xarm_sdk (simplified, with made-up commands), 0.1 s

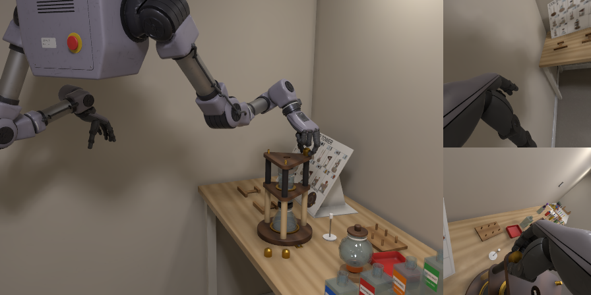R 535 -448 300, 1 0 -100, -33 -95 -1, 21, tips 15 29 124, 22 64 125, 5 66 125, -11 40 66, -27 37 59. L 333 306 291, 0 -1 -100, -100 0 0, 96, tips 15 12 123, 26 -105 124, 5 -106 125, -16 -106 122, -40 -102 103. Base. Camera -827 -835 706, 85 45 -27, 47 -88 -1
right.set_servo_cartesian([534.6, -447.7, 300.3, -179.6, -0.6, -19.0])
right.set_gripper_position(190)
right.move_thumb(15.3, 28.5, 124.0)
right.move_index(22.0, 64.3, 125.4)
right.move_middle(5.0, 65.5, 125.2)
right.move_ring(-11.3, 40.0, 65.6)
right.move_little(-27.0, 37.5, 59.3)
left.set_servo_cartesian([333.4, 306.2, 291.4, -179.8, -0.4, -90.3])
left.set_gripper_position(850)
left.move_thumb(15.0, 12.0, 123.1)
left.move_index(25.9, -105.4, 124.4)
left.move_middle(5.0, -106.2, 125.3)
left.move_ring(-16.1, -106.3, 121.7)
left.move_little(-39.7, -102.0, 103.2)
base.move(0.0, 0.0, 0.0)

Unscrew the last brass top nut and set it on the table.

right.set_servo_cartesian([534.4, -447.3, 301.8, -180.1, -0.1, -23.3])
right.set_gripper_position(169)
right.move_thumb(15.3, 31.3, 123.5)
right.move_index(22.1, 63.4, 125.2)
right.move_middle(5.0, 64.5, 124.9)
right.move_ring(-11.4, 39.9, 65.7)
right.move_little(-27.1, 37.6, 59.2)
left.set_servo_cartesian([333.2, 306.2, 291.4, -179.8, -0.4, -90.3])
